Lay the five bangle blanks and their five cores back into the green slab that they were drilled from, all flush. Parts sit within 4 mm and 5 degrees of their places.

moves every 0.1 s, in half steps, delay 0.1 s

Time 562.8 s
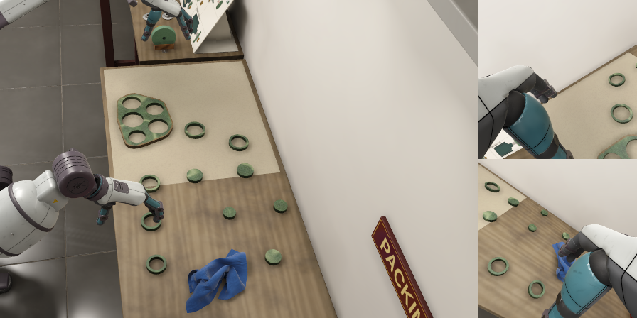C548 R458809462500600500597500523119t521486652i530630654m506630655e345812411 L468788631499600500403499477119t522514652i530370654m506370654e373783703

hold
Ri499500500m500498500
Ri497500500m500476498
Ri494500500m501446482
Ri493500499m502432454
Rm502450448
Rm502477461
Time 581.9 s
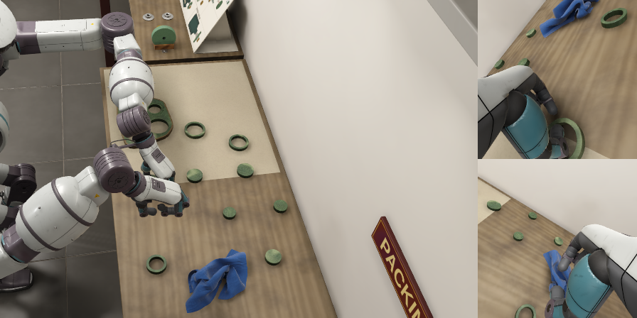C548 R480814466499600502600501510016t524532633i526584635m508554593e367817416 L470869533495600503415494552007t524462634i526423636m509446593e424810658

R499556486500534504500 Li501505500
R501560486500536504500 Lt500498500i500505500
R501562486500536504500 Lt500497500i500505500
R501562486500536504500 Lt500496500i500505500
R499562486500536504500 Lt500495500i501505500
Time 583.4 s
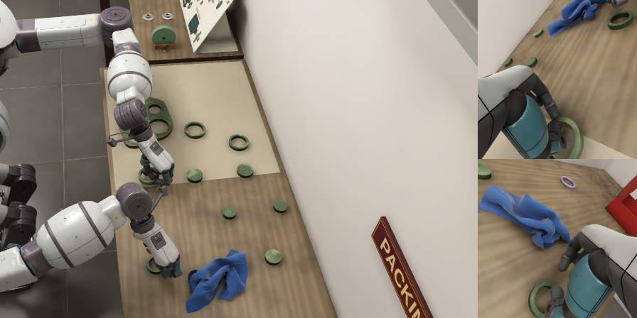C548 R481860455493599509563512424016t524532633i526584635m508554593e367823416 L468863538497600502413496549000t524456633i528434636m509446586e422806664

R500510500500510502500 L476476601500490498500m500500496e466482596
L472480603500492498500e460488598
L473486605500492500500m500499497e456494594
L473490605500490500500e450498596
L475494605500490500500e446498592
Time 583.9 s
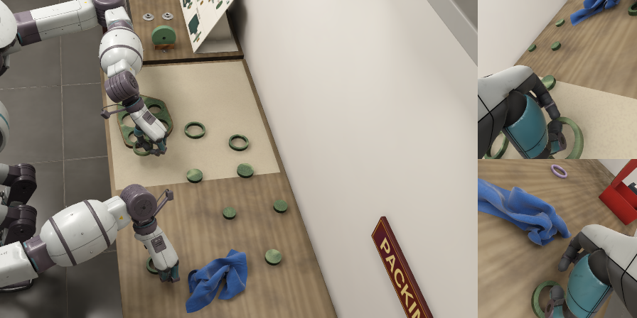C548 R481862455493599510556512418016t524532633i526584635m508554593e368817416 L461857565500600501409499541000t524456633i528433636m509446581e412803689

L475496605500490498500m500499498e440500593
L473500605500490498500e436502587
L473502605500490500500e430502587
L475502605500492500500e424504585
L475504605500492500500e419510582
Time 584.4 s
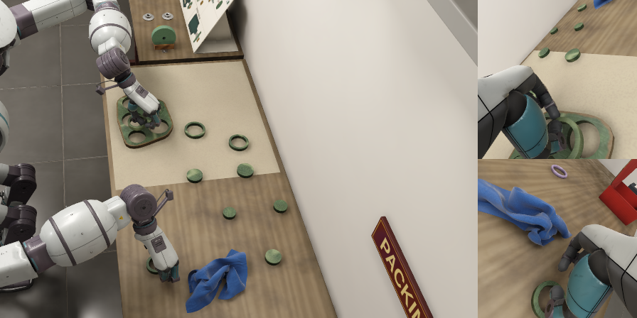C548 R481862455493599510556512418016t524532633i526584635m508554593e368817416 L454856594502600500405502532000t524456633i528433636m509444578e395804714

L473508605500490498500e413510578
L474512603500490498500e411514572
L478514589500492500500e422514555
L481516571500492500500e434512545
L490516546502492498500
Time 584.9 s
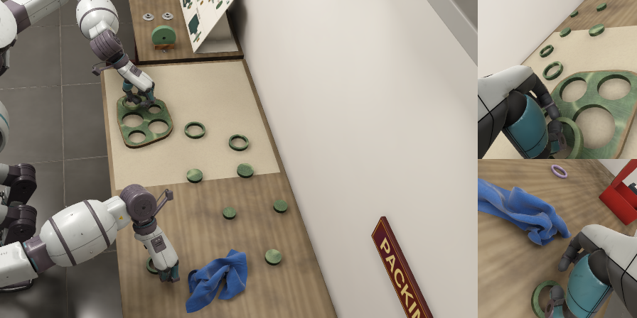C548 R481862455493599510556512418016t524532633i526584635m508554593e368817416 L446858621504600499403504524000t524456633i528433636m509444578e371807734

L493516528
L497510512500498500500
L500504504
hold
hold
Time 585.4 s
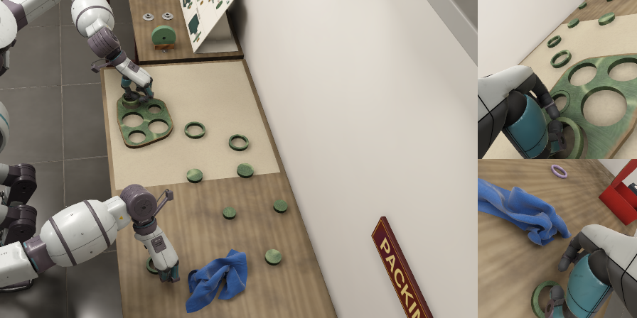C548 R481862455493599510556512418016t524532633i526584635m508554593e368817416 L444861628506600499402506521000t524456633i528433636m509444578e364810739

hold
R498504498 L500502500
R496508496 L500506500
R498510496e494518498 L500508498
R498510496e494512498 L500508498
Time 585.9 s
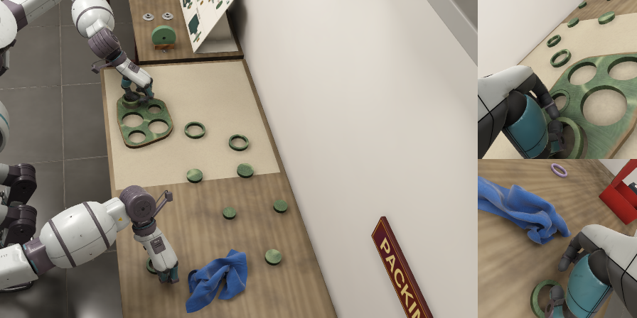C548 R480863454493599510556512418016t524532633i526584635m508554593e368820416 L444862628505600499402506521000t524456633i528433636m509444578e364810739

R498510496 L500508500
R498512498 L500510500
R500510500 L500510500
R500510500 L500510500
R500510500 L500510500
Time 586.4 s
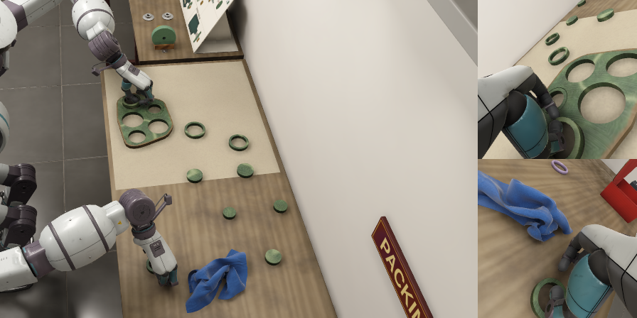C548 R480866454493599510556512418016t524532633i526584635m508554593e367822416 L444865628505600499402505521000t524456633i528433636m509444578e364812739

R500512500 L500508500
R500512500
R500512500
R500514500i499501501
R500500500
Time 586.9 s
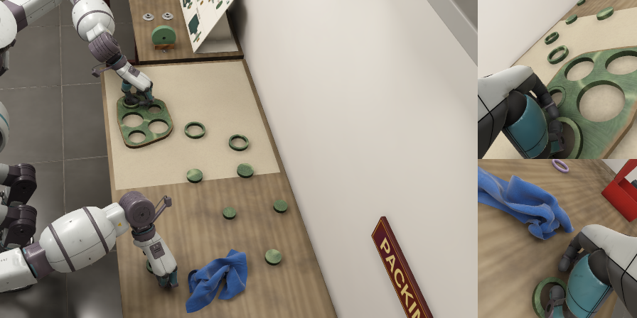C548 R480868454494599510556512418016t524532633i526583634m508554593e367823416 L444866628506600499402506521000t524456633i528433636m509444578e364812739

hold
hold
hold
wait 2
R498500506494500496500t500503500i501497500 Lt501492496i501508495
R498498510490502492500t500505500i501495500 L500498500t500501500i500501500
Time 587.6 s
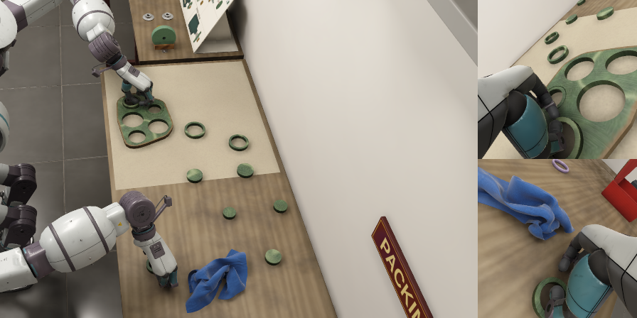C548 R480868454493599510556512418016t524532633i525584635m508554593e367823416 L444866628505600499402506521000t524456633i528433636m509444578e364812739

R498498508 Li500499500
R500500504498500498500i500495500 Lt500501500
Ri500495500 Li500499500
Rt500501500i500495500 Lt500501500i500499500
Rt500502500i501495500 L500498500t500505500i499495500m500500501
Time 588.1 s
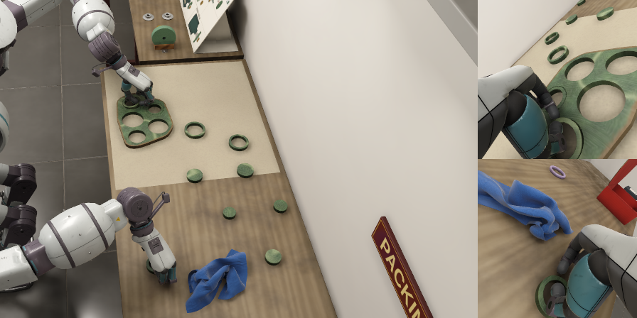C548 R480868455497600505556506417008t524537633i526577635m508554593e367822416 L444866628505600499402506521000t524458633i527432636m509444578e364812739

Rt500503500i501495500 L502494498t500508500i499489499m500501507
Rt500504500i501495500 L510484496500498502500t500510500i498487499m500502509
Rt500504500i500495500 L524474489500496502500t500506500m500502509
Rt500504500i500495500 L545472480500494502500t500502500m500500507
Rt500504500i500495500 L565476471500492504500t500499500i500499500m500499506
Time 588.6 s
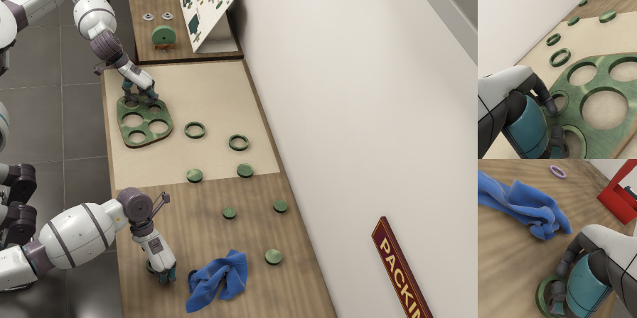C548 R480868455497600505556506417001t524541633i527570635m508554593e367822416 L447863627505600499402505519013t524467633i526419635m509446587e367811737

Rt500505500i500499500 L583484464500492504500t500498500e572482449
Rt501503498i501497498 L592492458500492504500e576486443
Rt501508495i502492495m500500497 L594496456502492502500e575490437
R500500500t502513492i503486491m500499496 L596498456502492502500e573496433
R498490502500496498500t502514493i503485491 L596502458500492502500e569496429
